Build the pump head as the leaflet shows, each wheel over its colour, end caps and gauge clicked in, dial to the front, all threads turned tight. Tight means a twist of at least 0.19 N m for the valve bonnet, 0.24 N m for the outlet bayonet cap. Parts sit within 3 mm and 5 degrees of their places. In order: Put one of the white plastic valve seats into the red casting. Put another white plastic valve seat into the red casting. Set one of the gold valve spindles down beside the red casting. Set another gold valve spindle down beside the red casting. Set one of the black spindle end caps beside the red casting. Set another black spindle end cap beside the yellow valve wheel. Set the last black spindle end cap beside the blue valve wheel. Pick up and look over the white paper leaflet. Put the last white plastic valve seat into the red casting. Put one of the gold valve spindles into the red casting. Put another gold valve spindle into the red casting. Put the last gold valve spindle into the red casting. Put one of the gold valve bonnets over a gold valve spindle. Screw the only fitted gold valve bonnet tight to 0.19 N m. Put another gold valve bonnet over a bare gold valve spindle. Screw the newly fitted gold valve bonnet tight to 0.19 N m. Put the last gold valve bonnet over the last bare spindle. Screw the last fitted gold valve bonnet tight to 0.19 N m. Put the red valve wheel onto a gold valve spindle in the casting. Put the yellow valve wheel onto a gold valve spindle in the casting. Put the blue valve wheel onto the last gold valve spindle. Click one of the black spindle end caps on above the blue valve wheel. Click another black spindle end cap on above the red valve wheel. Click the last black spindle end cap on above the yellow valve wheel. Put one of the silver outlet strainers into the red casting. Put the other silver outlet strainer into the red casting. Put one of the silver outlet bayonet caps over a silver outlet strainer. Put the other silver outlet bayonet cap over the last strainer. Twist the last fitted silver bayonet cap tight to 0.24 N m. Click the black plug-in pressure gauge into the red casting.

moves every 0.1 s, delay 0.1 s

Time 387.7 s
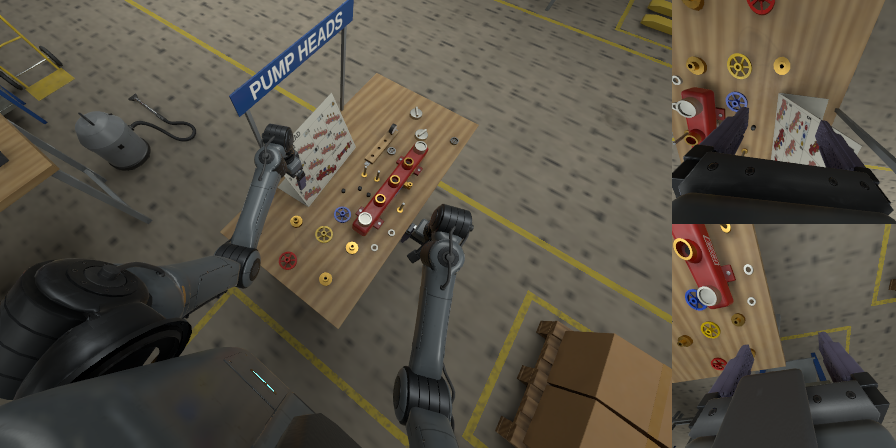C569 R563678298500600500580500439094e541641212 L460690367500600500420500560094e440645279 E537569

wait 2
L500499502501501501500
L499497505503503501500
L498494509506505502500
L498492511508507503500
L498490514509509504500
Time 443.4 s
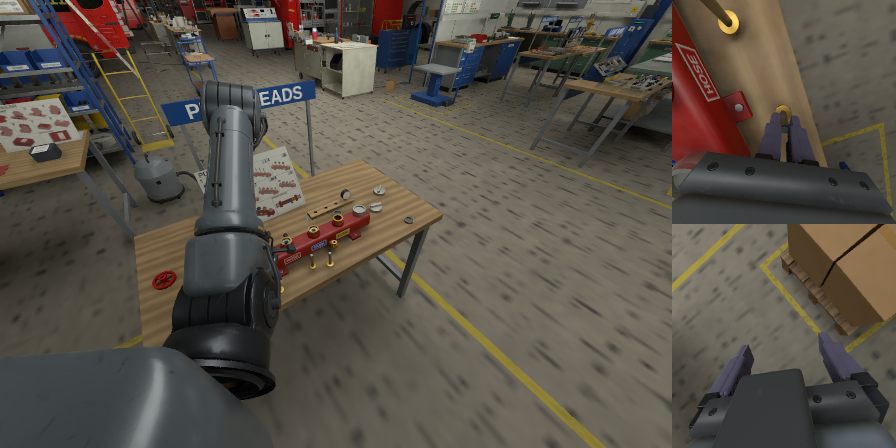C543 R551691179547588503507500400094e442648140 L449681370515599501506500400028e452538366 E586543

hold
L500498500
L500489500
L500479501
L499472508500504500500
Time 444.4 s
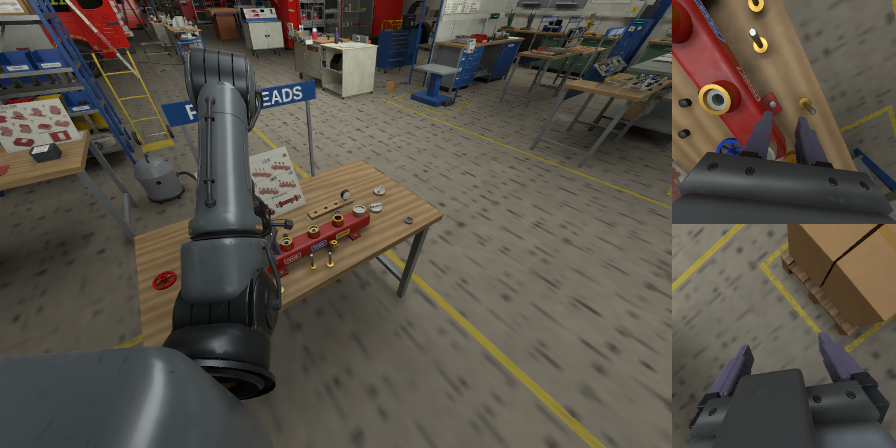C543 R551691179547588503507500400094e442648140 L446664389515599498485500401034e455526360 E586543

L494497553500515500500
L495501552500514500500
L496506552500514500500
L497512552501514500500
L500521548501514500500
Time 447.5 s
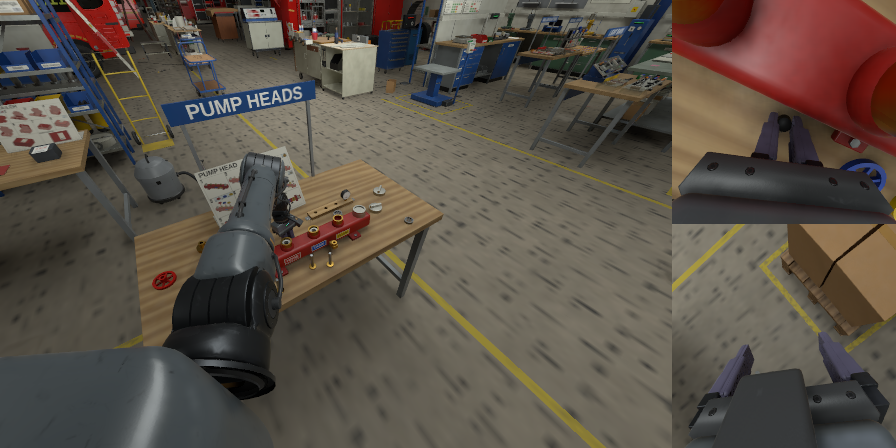C543 R551691179547588503507500400094e442648140 L450695428511599490435500424019e456576374 E586543

L499480501
L492469502500498500500
L486462500499495500500e493466496
L483460489499493500500e493457493
L483462475500493500500
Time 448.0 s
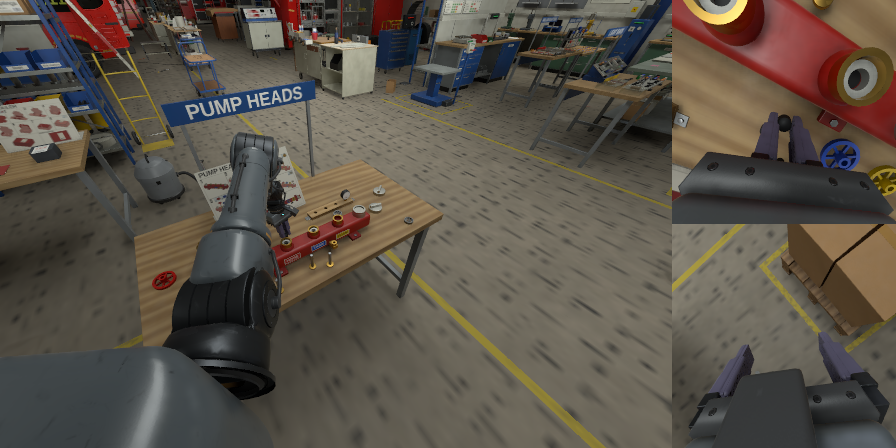C543 R551691179547588503507500400094e442648140 L444678427512599491440500420019e454559373 E586543

L484467465500493500500
L486472460499493500500
L486477456499493500500
L487481453499493500500
L488486451499492500500
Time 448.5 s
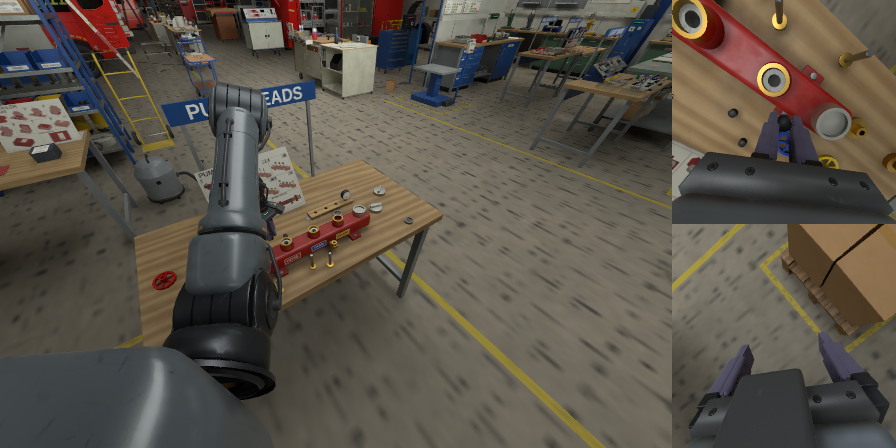C543 R551691179547588503507500400094e442648140 L436663405513599493451500413019e455535365 E586543

L488492450500492500500
L488498450500493500500
L489503450499493499500
L490511451499493500500e492500498
L491520454500493500500
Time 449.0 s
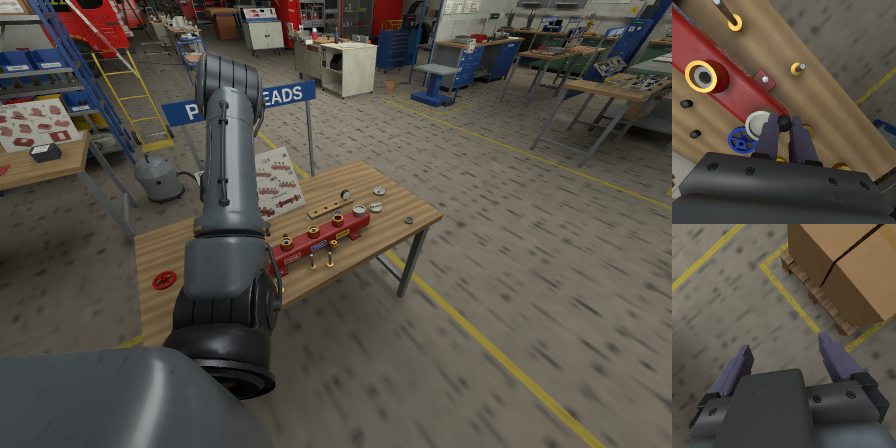C543 R551691179547588503507500400094e442648140 L430663377514599495464500407019e454528361 E586543

L492530460500493500500
L494538467500493500500
L496543476500493500500
L497545485500493500500
L499537493500495500500
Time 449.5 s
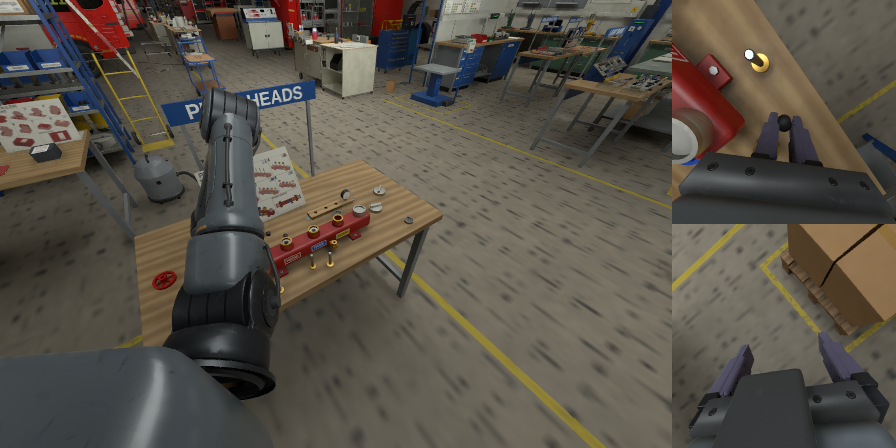C543 R551691179547588503507500400094e442648140 L427684361515599497477500403019e449547369 E586543

L500527498500496500500e508533511
L499518500e510524508
L499512500e505516504
L500508500e503511502
L500506500e504509502
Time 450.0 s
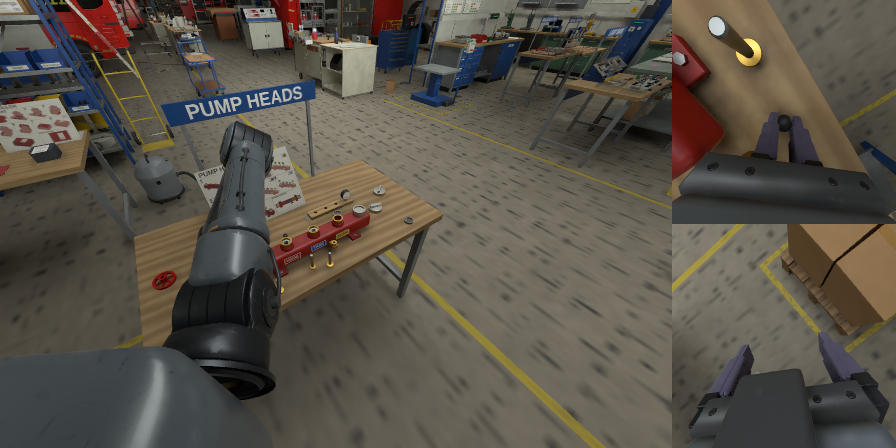C543 R551691179547588503507500400094e442649140 L427694360515599497481500402019e452560373 E586543

L500503500e502505501
Le500501500
hold
L500500500
L500500500500500500513
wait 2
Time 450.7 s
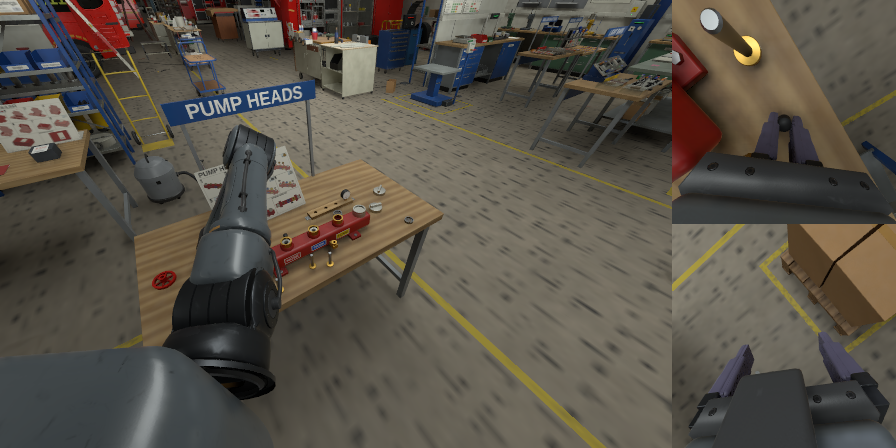C543 R551691179547588503507500400094e442648140 L427695360515599497481500402019e452561373 E586543

hold
hold
hold
L500499500
L500492500e504493500
L500482500e507486499
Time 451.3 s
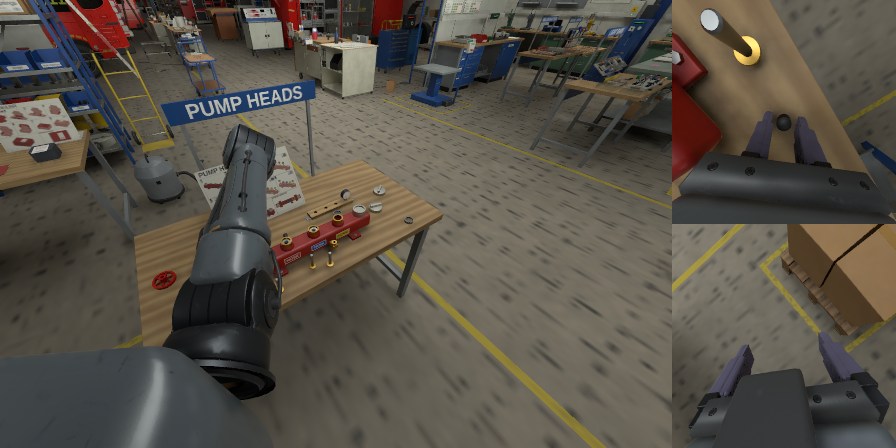C543 R551691179547588503507500400094e442648140 L427693360515599497481500402032e453560373 E586543

L500473501
L501467500
L500460500
L500456500
L500456500
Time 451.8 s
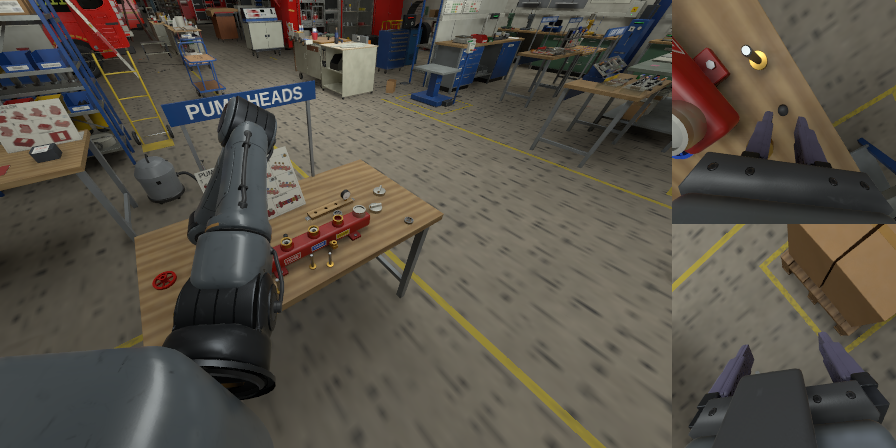C543 R551691179547588503507500400094e442648140 L427674360515599498481500402032e457542368 E586543

L500458500
L500466500
L500476500
L500488500
hold
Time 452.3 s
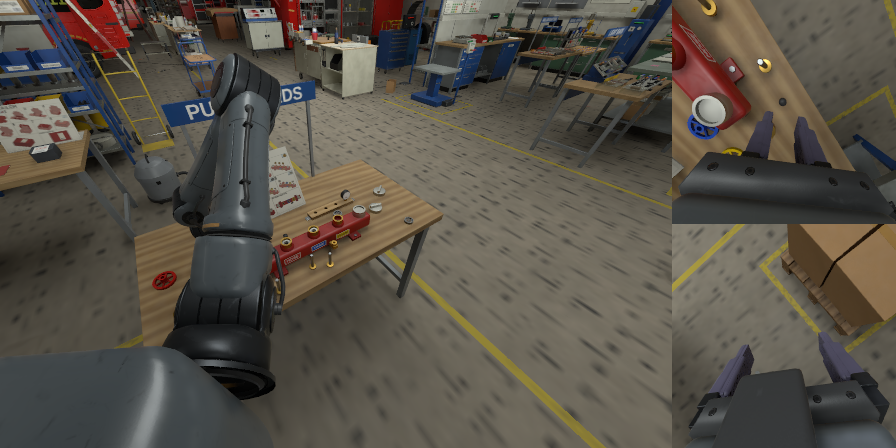C543 R551691179547588503507500400094e442648140 L427658360515599497481500402032e462529362 E586543

L500500500
hold
B500501501
B496509511
B488522527
B481534542
B478541550
